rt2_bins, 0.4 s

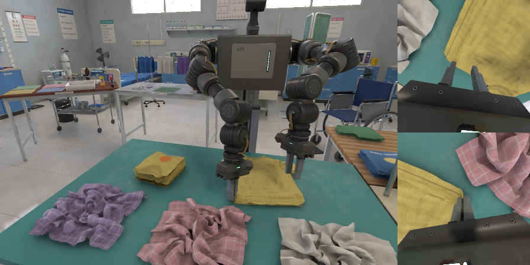R 688 -124 798, 22 0 -98, 60 -79 14, 3. L 638 83 865, 14 -3 -99, -95 -30 -12, 36. Base. Camera 1311 -198 1277, -93 -6 -37, -6 100 0

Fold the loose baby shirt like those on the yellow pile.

0 128 128 128 128 128 128 244 97 102 134 126 135 76 172 128 128 128
